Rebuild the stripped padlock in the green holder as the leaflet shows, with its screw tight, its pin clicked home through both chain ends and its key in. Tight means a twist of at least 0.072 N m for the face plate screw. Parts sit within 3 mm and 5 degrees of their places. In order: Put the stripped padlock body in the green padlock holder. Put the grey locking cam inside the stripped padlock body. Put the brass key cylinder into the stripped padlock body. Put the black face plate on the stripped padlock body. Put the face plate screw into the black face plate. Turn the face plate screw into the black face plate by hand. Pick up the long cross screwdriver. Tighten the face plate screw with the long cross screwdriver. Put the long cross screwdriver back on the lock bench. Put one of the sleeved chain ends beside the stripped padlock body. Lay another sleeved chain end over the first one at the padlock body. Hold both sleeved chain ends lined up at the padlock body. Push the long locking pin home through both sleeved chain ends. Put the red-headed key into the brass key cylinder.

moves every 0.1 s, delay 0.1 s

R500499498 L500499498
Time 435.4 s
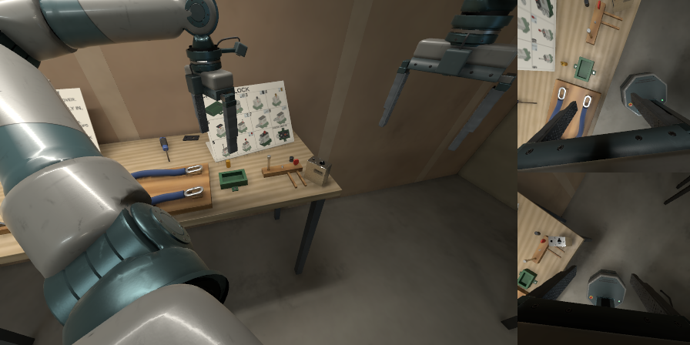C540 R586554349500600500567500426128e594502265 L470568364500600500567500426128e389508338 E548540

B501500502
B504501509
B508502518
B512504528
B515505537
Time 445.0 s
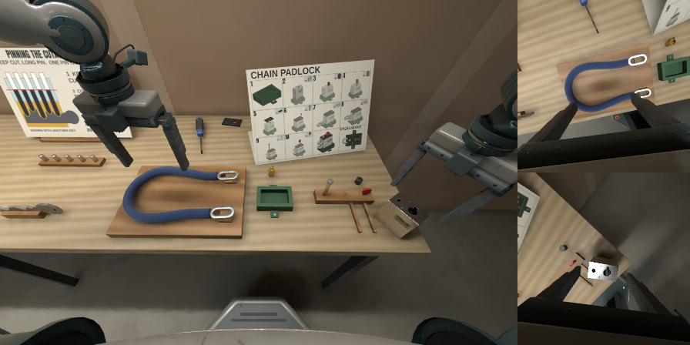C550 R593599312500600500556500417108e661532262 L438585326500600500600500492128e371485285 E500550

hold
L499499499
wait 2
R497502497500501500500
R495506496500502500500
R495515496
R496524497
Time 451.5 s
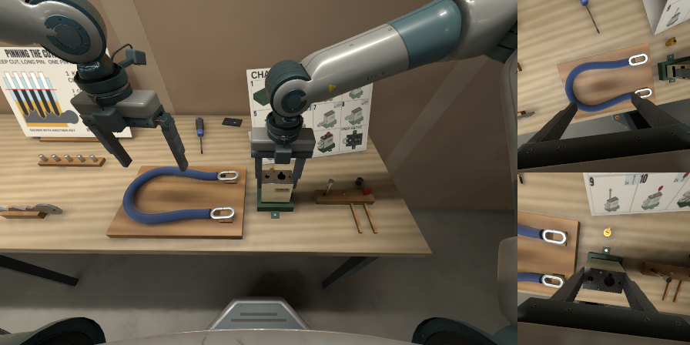C550 R510607328499600500600501500080e591513330 L438585326500600500600500492128e371485284 E500550

R501500499
R500500499
R500500498
R500501498
R501501498
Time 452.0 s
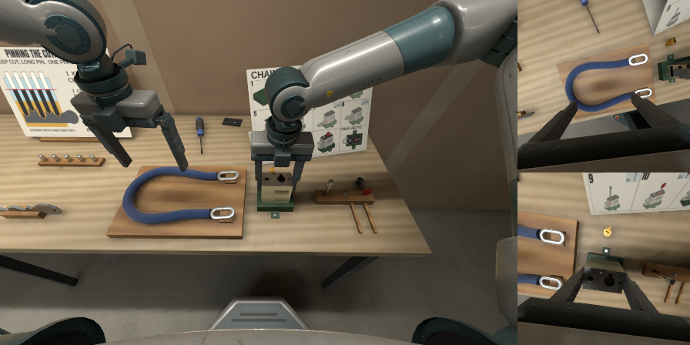C550 R510610328500600501600500500080e591515331 L438585326500600500600500492128e371485284 E500550

R501501499
R501500499
R501500499
R500500499
R500500498e497502501
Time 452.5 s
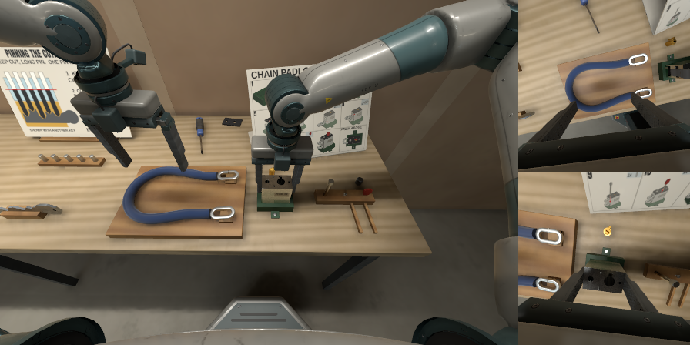C550 R510612328499600500600501500080e591517331 L438585326500600500600500492128e371485284 E500550

R500500498e497502501
R501499498e498501500
R501494499500500500500
hold
hold
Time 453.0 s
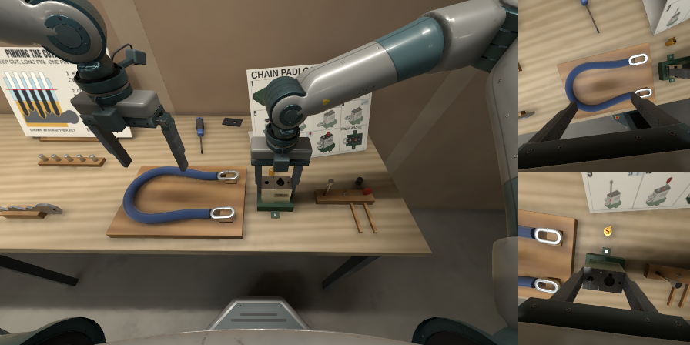C550 R510613328500600500600500500080e590517332 L438585326500600500600500492128e371485284 E500550

hold
R500494498
hold
R500494498500500500520
R501499498
R502502498500500500500
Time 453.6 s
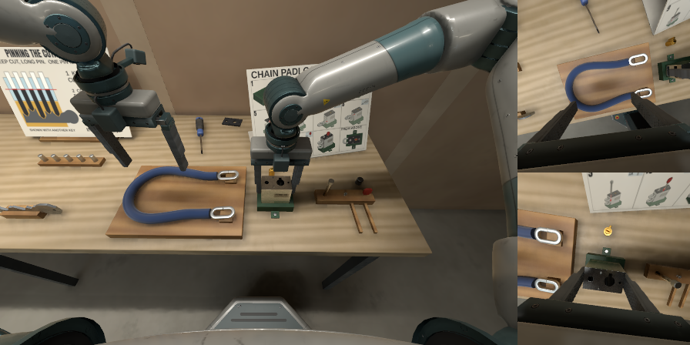C550 R510612328500600500600500500100e590516332 L438585326500600500600500492128e371485284 E500550

hold
hold
hold
hold
hold
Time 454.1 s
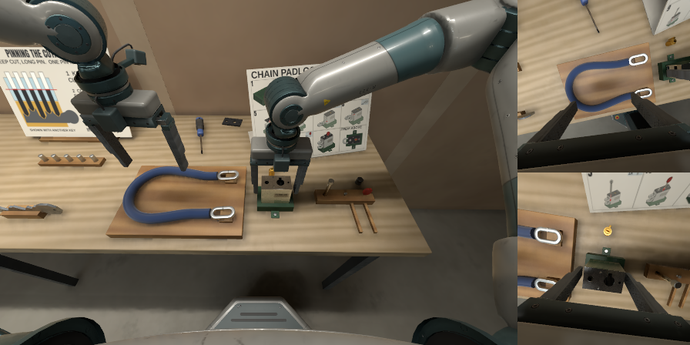C550 R510613328500600500600500500100e590517332 L438585326500600500600500492128e371485284 E500550

hold
R501499499
R502499499
hold
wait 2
R501498499
